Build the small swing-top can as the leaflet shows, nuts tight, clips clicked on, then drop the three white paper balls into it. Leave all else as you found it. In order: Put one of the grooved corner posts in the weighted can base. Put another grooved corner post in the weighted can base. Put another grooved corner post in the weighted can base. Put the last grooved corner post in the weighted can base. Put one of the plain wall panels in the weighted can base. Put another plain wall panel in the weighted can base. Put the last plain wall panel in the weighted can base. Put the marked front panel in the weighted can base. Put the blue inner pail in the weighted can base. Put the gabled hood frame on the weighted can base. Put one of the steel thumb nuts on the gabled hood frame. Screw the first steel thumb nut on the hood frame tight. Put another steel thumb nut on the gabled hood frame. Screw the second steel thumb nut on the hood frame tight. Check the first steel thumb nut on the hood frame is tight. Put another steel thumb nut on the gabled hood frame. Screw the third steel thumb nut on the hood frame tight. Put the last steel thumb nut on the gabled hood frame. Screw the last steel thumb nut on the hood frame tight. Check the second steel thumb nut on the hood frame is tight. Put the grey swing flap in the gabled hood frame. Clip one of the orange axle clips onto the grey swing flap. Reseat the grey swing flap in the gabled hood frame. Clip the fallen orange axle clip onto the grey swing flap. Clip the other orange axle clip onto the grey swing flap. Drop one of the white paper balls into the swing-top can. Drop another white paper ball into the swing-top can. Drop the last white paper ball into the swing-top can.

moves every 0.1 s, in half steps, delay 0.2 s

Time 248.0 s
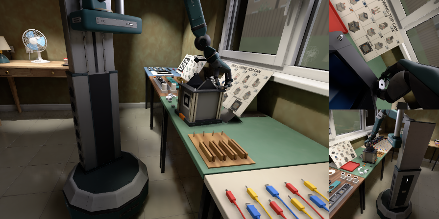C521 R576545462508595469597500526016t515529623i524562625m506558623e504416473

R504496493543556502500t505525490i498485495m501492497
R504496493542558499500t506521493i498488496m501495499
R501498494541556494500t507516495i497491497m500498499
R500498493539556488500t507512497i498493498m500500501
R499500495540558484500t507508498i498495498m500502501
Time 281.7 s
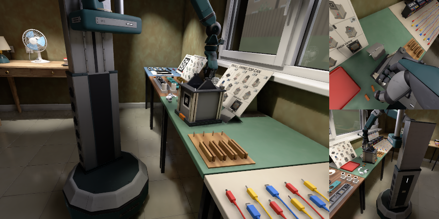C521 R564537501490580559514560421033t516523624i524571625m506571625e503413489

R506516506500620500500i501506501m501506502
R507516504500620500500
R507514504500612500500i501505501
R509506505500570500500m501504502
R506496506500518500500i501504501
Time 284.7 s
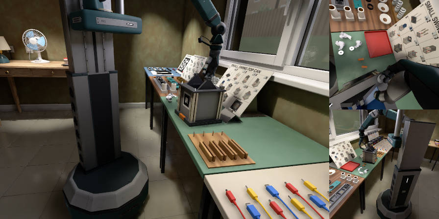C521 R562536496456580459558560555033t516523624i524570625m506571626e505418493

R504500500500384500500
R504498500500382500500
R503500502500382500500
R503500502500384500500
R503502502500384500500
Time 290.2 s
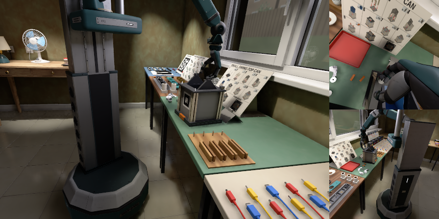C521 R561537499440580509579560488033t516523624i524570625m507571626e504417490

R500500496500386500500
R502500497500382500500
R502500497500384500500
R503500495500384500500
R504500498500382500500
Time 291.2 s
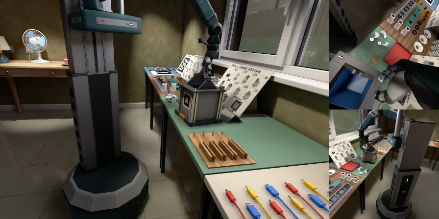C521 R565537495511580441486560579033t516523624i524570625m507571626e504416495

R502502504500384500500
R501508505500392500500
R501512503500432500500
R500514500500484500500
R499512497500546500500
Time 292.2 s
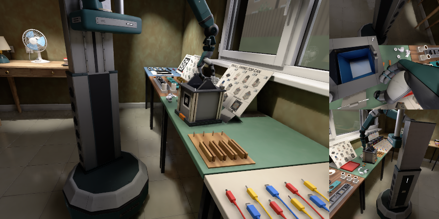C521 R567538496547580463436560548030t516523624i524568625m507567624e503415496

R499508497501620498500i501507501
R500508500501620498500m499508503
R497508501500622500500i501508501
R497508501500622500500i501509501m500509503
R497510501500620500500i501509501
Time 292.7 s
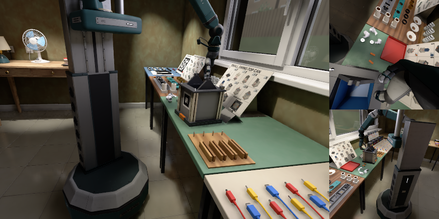C521 R564538495489580441515560578029t516523624i523567625m506567624e505420494

R496510502500620500500i501509501m500509503
R496510502500620500500i501510501m500510503
R498510503500620500500
R499510506500620500500i502510502m501511503
R499510506501620503500i502510502m501511503
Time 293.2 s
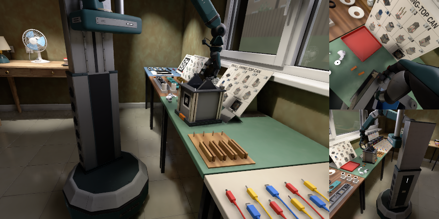C521 R561538497441580491579560512030t516523624i523568625m506568624e505419490

R500510504501620503500i502510502
R501512505501620503500m501510503
R501514505501620503500
R503514506501620503500
R503514506501620503500
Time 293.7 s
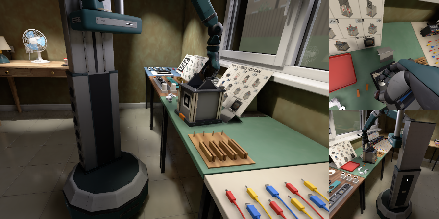C521 R563538500466580549546560435033t516523624i524570625m506571625e504415488

R505514507500612500500m501508503
R505506507500570500500m501507503
R503496506501520498500
R505498503500468488500
R506500497499430478500i501502500m501502501
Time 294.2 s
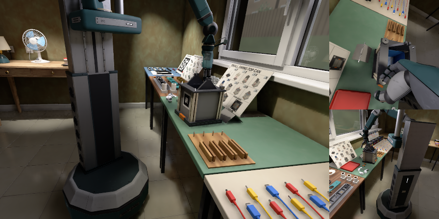C521 R565537501519580557475560424035t516523624i524573626m506573626e502411490

R506502494493414473500i501500500m500501500
R505504496488410472500i499495499m501500500
R504504498484408472500i499494499m500500499
R503502499479408472500i499494499
R501502503475410472500m500500499
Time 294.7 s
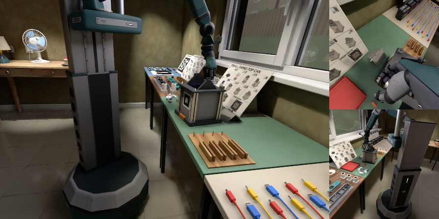C521 R566537500499581559531556423038t516523624i525576626m507574627e501408488

R498502503470410471500m499497499
R497502505464410470500
R497502505460410470500
R494504506457412470500
R490506506453416470500m500499500
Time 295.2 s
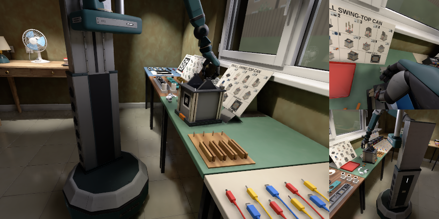C521 R565538499484595526592524470034t516523624i524571625m506572626e500406489

R490508506448416470500
R490512506450424471500
R492520502467454481500
R497524501
R500522500
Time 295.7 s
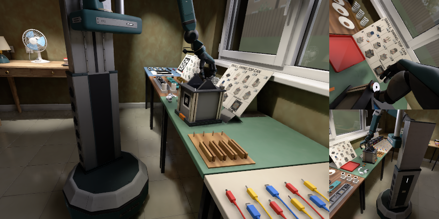C521 R564540499511596476591500542033t516523624i524571625m506571625e500407492

R500518500t499505500i500495500m500495500
hold
Ri499495500m500495500
Rt500499500i499495500m500494500
R500500500t501504499i499498500m500498499
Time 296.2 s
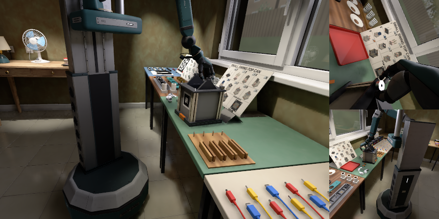C521 R564545498516595472588500548027t515525624i524567625m506567626e502411493

Rt502517495i499494498m500494497
Rt503530489i498488495m500489494
Rt504533487i498486495m499488494
Rt504535485i498483494m499488495
Rm499489495
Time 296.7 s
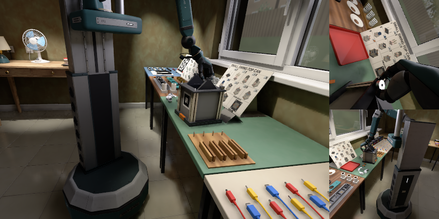C521 R564545498516595472588500548019t515528624i523563625m506561624e502411493

Ri498482493
Rt504530488i498484494m500491496
Rt504527490i498486495m500493497
R503500502502502501500t503522492i499489496m500495498
R505498499517522507500t503520494i499489497m500496499
R506498497533546515500t502519494i499490497m500497499
R507498495540556514500t503518495i499491498
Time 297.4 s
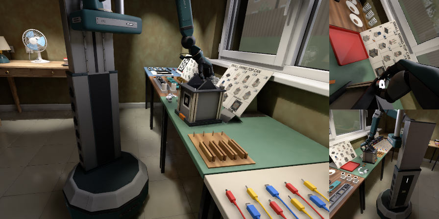C521 R564545498514596474589499545017t515529624i523563625m506559623e502411493

R506498494542558508500t505517495i499493498m500497499
R504498493542558503500t506516496i499494498
R501500494542558499500m500498499
R501500494542558495500
R500500496540554491500
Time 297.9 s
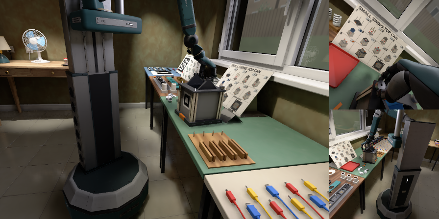C521 R564545498500600505600500500017t512529624i524561625m506559623e502411490

R502500497526534492500t507517495m500497499
R503500499
Rt508518495i498493498
Rt508520494i498492497m500496499
Rt506515496i499494498m500497499
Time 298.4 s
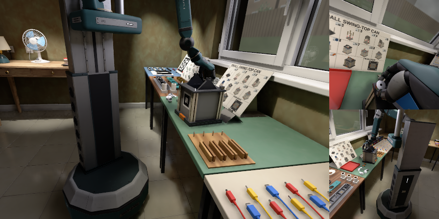C521 R563545497511595530594500465017t512529624i524562625m506560623e503412488

Rt501505499i500498499m500499500
Rt499499500i501501500m500501500
Rt499497500i500503500m500504500
Rt500496499i500505500m500506500
Rt502495500i500507500m500509501
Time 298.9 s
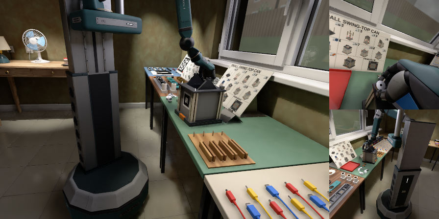C521 R564545497511595530594500465019t512527624i524562625m506560623e503412488

Rt504496500m500507502
R500500500t503498501i500504501m501505502
R500500500497496501500t502501501m501504502
R501500503475470499500t501502500m501505501
R502500508453442498500m500505502
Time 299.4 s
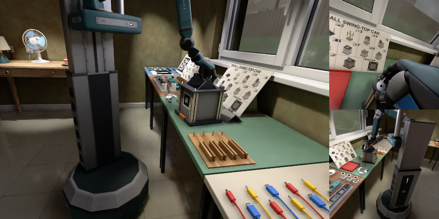C521 R564544498511595530594500465033t515521624i524570625m506568624e503412488

R501500510444430497500m500503501
R499500509442428496500m500499500
R498502508443426495500
R496502507446430494500i500494499m500494499
R497502505465456496500t499499500i500494500
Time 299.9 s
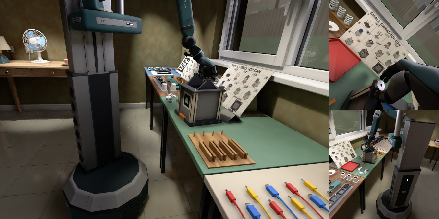C521 R564544498508599489597494523033t516523624i524571626m507572626e502411490

Ri500494500m500495500
Ri500496500m500495500
Ri500497500m500495500
Rt499503499i500497499m500499499
Rt500515497i499492498m499495498
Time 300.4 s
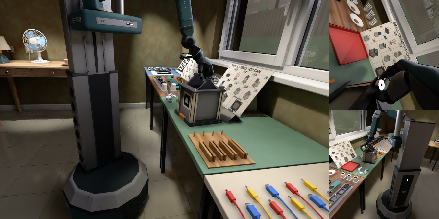C521 R564545498516595472588500548025t516524624i524564626m507565625e502411492

Rt502528491i498486495m499490495
Rt503529489i498484494m499488494
Rt503526490m500492496
R500500500503504502500t504527489i497483493
R504498498518524508500t504529488i497482493m500492497
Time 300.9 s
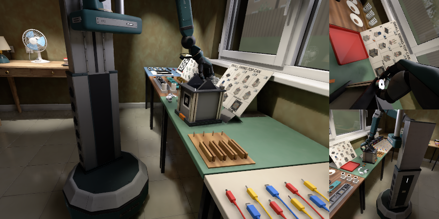C521 R564545498516595472588499548016t515530623i524563625m506559623e502411492

R505498496533544515500t504526490i497483493m500494497
R504498493539554513500t504522492i497486495m500495498
R504498493542558508500t506519493i497488495m500496498
R504498493542558503500t507517494i497489496m500497499
R501498494542558499500t507516495m500498500
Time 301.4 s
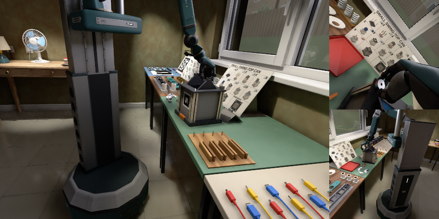C521 R564545497503599490598500522015t512530623i525562625m506559622e502411491

R500500493542558495500i498490497
R500500493540554491500t508517495
R502500497526534492500
hold
Rt508516496i499491497m499499500
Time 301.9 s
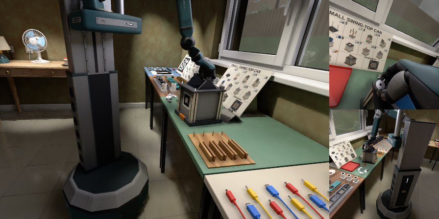C521 R563545497510595528594500467016t512529623i523562625m506559623e503412488

hold
Rt506512497i499493498m500499500
Rt502504499i499498499m501500500
Rt500499500i500501500m501501500
Rt500497500i500503500m500504500
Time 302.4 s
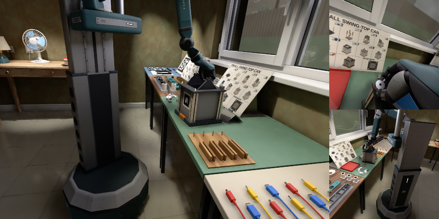C521 R563545497511595530594500465017t513528623i524562625m506559623e503412487

Rt500496499i500506500m500505500
Rt502496500i500508500m500509501
Rt503496500m500508502
Rt504497501
R499500502496496500500t502500501m500505502
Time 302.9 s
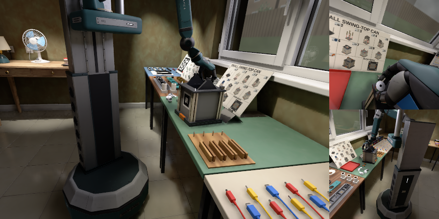C521 R564545497511595530594500465029t513522623i523568625m506566623e503412487

R500500504475470499500t501502501m500505502
R502500508453442498500
R501500510444430497500
R498500511442428496500t499501500m500499500
R498502511442426496500
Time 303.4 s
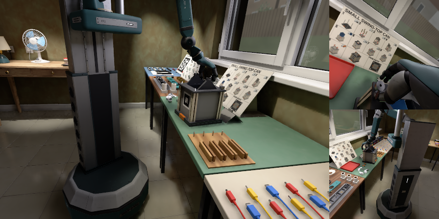C521 R564545497507599509600494494034t516523624i524571625m506572626e503412489

R497504510445430496500t499505500i500495501m500494500
R499502506465456496500i500491500
R499500502i500495500m500494500
Rt500501500i500495500m500494500
Rt500510498i499496499m500495498
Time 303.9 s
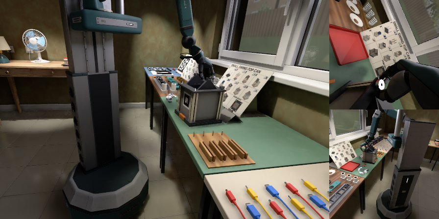C521 R564545498515595472588500548024t515527625i524565626m506567626e502411492

Rt502524492i498488496m499490495
R500500500503504502500t504534485i498483493m499487492
R504498498519524507500t504529488i498485494m499491495
R505498496534546513500t504528489i498484495m500491497
R506496494540556511500t505526490m500493498
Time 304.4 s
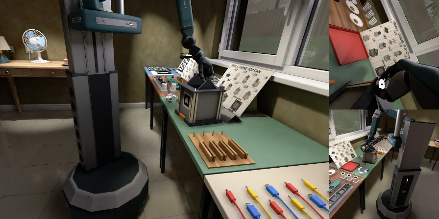C521 R564545498513596474589500545016t514530624i524563625m506559622e502411492

R506496494542558508500t507524491i498485495m500495499
R504498493542558503500t508521493i498488496m500497499
R504498493542558499500t508516495i498491497m501500500
R501498494542558495500t509513497i498493498m501501501
R501500494540552491500t509510498i498494498m501503502
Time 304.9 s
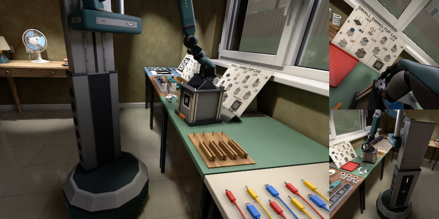C521 R564545497501600509600500494014t511531623i525562625m505557622e502411489

R504500498526534492500t510509498i498494498
R504500500t509509498i498495498m500503501
Rt508507498m500503501
Rt508511498i499494498m500502501
Rt508515496i499492498m500499500
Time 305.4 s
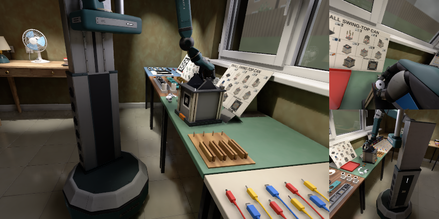C521 R563545497511595530594500465017t512529624i524563625m506559623e503412487

Rt508521494i499490497m500497500
Rt506517496i499492498
Rt502505499i500498499m500499500
Rt500498500i500502500m500502500
Rt500496500i500504500m500504500
Rt501495500i500506500m500506500
Rt502495500i500507500m500508501
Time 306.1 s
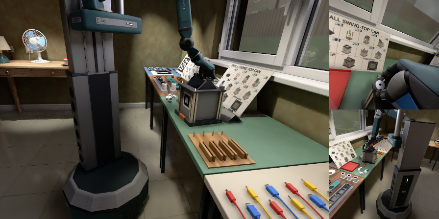C521 R564545497511595530594500465019t513527624i524562625m506559623e503412487

Rt503497500m500507502
Rt503498500m500506502
R500500500497496501500t501501500m500506502
R502500504475470499500m500506502
R502500508453442498500m500506502
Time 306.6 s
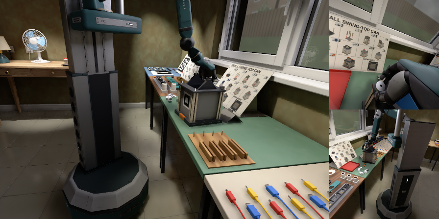C521 R564545497512595530594500465032t515521624i523570625m506566624e503412488

R500500512444430497500t500501500m501505501
R498500511442428496500m500501500
R498502511440426495500m500498499
R497502510446430494500t499505500i500496500m500493499
R499502506467458497500m500489500
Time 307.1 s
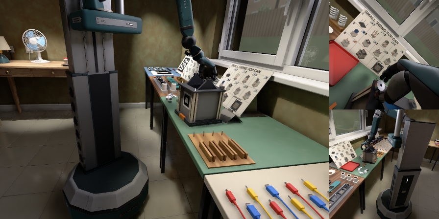C521 R564544498507600494599494516034t516523624i523570625m507574626e502411490

R499500502489486498500i500496500m500495500
R500500500498498499500t500499500i500496500m500495500
Ri500496500m500497500
Rt500500499i500498500m500499500
Rt501512497i500496499m500496498
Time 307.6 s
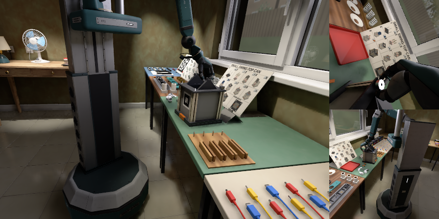C521 R564545498516595472588500548024t515527624i523566625m506565625e502411492

Rt503527492i499490497m499489495
Rt504538484i498483493m499483491
Rm499486493
R502498501503504502500t505533486i497483493m499488494
R503498499518524508500t505530488i497485495m499490496
